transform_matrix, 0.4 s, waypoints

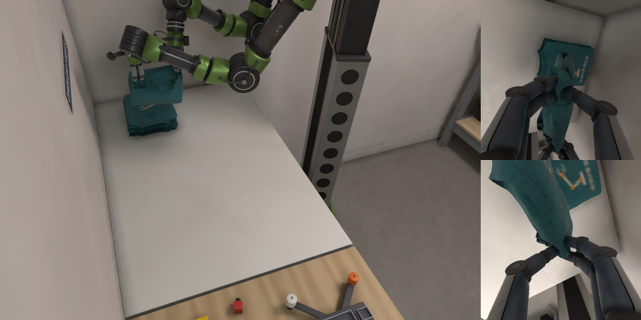R 504 60 1078, 5 -14 -99, -4 -99 13, 1, tips 0 -9 143, 12 12 145, -12 7 144. L 642 111 1078, 11 -30 -95, 33 -89 32, 3, tips 0 10 143, 12 -11 145, -12 -10 145. Base. Camera 305 1298 1791, -2 -72 -69, -100 1 2
right matrix: 0.998 -0.039 0.049 0.504 -0.032 -0.990 -0.137 0.060 0.054 0.135 -0.989 1.078; gripper: 0.001; thumb: 0.000 -0.009 0.143; index: 0.012 0.012 0.145; middle: -0.012 0.007 0.144
left matrix: 0.938 0.330 0.107 0.642 0.347 -0.890 -0.297 0.111 -0.002 0.315 -0.949 1.078; gripper: 0.003; thumb: 0.000 0.010 0.143; index: 0.012 -0.011 0.145; middle: -0.012 -0.010 0.145
base: 0.000 0.000 0.000

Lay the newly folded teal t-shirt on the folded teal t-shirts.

right matrix: 0.998 -0.039 0.050 0.502 -0.032 -0.990 -0.137 0.061 0.054 0.135 -0.989 1.078; gripper: 0.000; thumb: 0.000 0.008 0.135; index: 0.012 -0.002 0.139; middle: -0.012 -0.004 0.139
left matrix: 0.938 0.329 0.108 0.641 0.346 -0.890 -0.298 0.113 -0.002 0.317 -0.949 1.078; gripper: 0.000; thumb: 0.000 -0.006 0.135; index: 0.012 0.003 0.139; middle: -0.012 0.002 0.139
